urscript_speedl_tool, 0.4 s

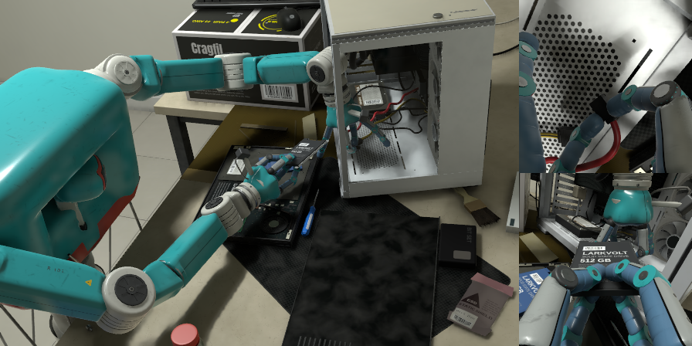R -45 837 1166, 69 -6 72, 65 48 -59, 6, tips 0 -8 123, 9 0 123, 0 12 123, -12 0 123. L 104 877 1242, 22 97 -14, -24 -9 -97, 9, tips 0 11 110, 75 0 122, 0 -11 111, -85 0 118. Camera 936, -8 59 80, 99 14 0

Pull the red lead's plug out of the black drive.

speedl(in_tool([0.000, 0.000, 0.000, 0.00, 0.00, 0.00]), a=5) # right
rq_move(255) # right
set_thumb([-0.003, 0.000, 0.000]) # right
set_index([0.000, 0.000, 0.000]) # right
set_middle([-0.003, 0.000, 0.000]) # right
set_ring([0.000, 0.000, 0.000]) # right
speedl(in_tool([0.005, 0.015, 0.046, 0.25, 0.02, -0.36]), a=5) # left
rq_move(255) # left
set_thumb([0.000, 0.000, 0.000]) # left
set_index([0.000, 0.000, 0.000]) # left
set_middle([0.000, 0.000, 0.000]) # left
set_ring([0.000, 0.000, 0.000]) # left
